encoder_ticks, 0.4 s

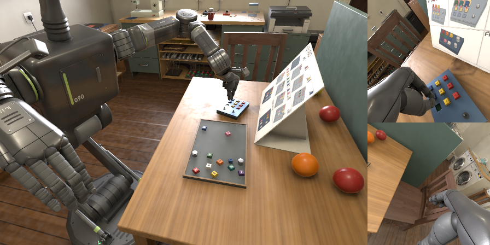R joints 104 73 -56 127 -96 98 -128, 410 -292 289, 0 0 -100, 100 0 0, 96, tips 15 -12 123, 21 106 124, 4 106 125, -13 107 122, -28 104 102. L joints 116 69 -120 111 60 -95 125, 449 451 63, 0 -1 -100, -14 -99 0, 0, tips 14 -38 125, 17 -50 125, 6 -44 72, -10 -41 64, -22 -39 58. Torso joints 189. Camera 703 -387 560, -42 68 -60, 87 50 -4
3227,2874,1409,3496,960,3161,586,96,15,-12,123,21,106,124,4,106,125,-13,107,122,-28,104,102,3364,2835,680,3312,2729,963,3473,0,14,-38,125,17,-50,125,6,-44,72,-10,-41,64,-22,-39,58,189

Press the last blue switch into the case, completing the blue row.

3226,2874,1409,3496,960,3161,586,96,15,-12,123,21,106,124,4,106,125,-13,107,122,-28,104,102,3352,2678,705,3335,2747,985,3465,12,15,-28,125,15,-67,126,6,-44,73,-10,-40,66,-21,-39,59,189
